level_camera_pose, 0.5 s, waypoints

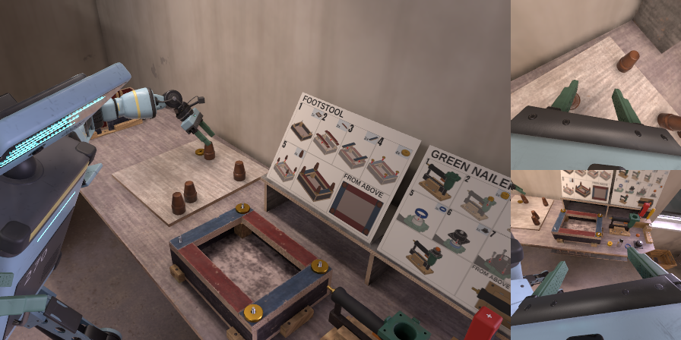R -337 459 398, 63 56 54, 75 -28 -59, 110. L -187 786 1448, 65 76 -7, -11 0 -99, 63. Base. Camera 923, 0 54 84, 100 1 0
R416615349563556554575472441110 L453697612565576493489500401063 B500500500

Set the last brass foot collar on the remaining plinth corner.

R416615350563556554575472441110 B452568499
